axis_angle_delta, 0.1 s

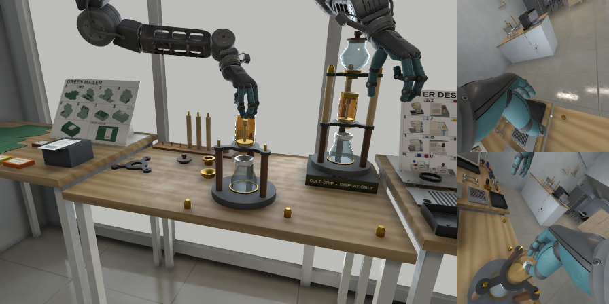R 173 120 995, 8 0 -100, 100 0 8, 18, tips 15 30 123, 24 63 125, 6 63 124, -10 41 64. L 450 327 1074, 0 -1 -100, -100 1 0, 69, tips 15 -5 125, 24 -89 126, 6 -89 125, -10 -40 66. Base. Camera 859 -290 1146, -84 44 -32, 46 89 1

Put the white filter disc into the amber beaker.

right position: 0.0 0.0 0.7; rotation: 0.22 0.98 -0.04 0.1; gripper: 1.8; thumb: 0.0 0.2 0.0; index: 0.0 -0.1 0.0; middle: 0.0 0.0 0.1; ring: 0.0 0.0 0.2
left position: 0.0 0.0 0.0; gripper: 6.9; thumb: 0.0 0.0 0.0; index: 0.0 0.0 0.0; middle: 0.0 -0.1 0.0; ring: 0.0 0.0 0.0
base: 0.0 0.0 0.0
